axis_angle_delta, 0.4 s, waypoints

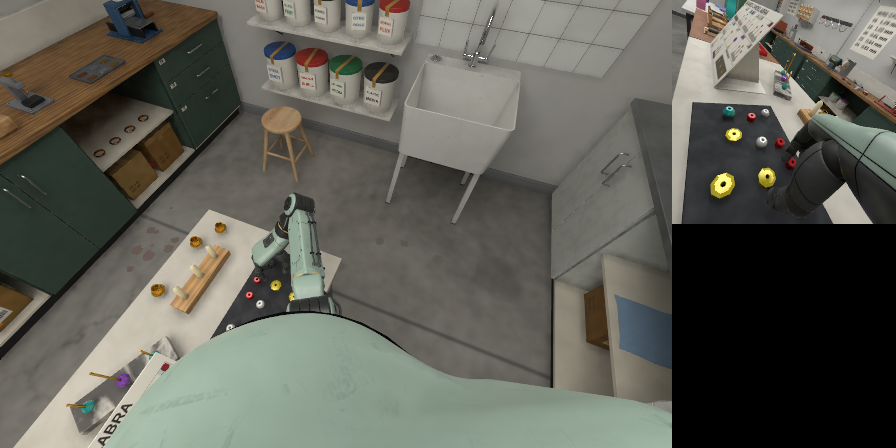R 548 31 69, -16 0 -99, -5 100 1, 28, tips 20 23 149, 20 89 150, 8 52 90, -13 49 80. Base. Camera 98 -24 953, 53 -18 -83, -32 -95 0

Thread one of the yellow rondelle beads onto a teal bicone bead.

position: 0.1 -0.2 -0.1; rotation: -0.93 -0.16 0.33 0.2; gripper: 2.8; thumb: 0.0 0.0 0.0; index: 0.0 0.0 0.0; middle: 0.0 0.0 0.0; ring: 0.0 0.0 0.0
base: 0.0 0.0 0.0
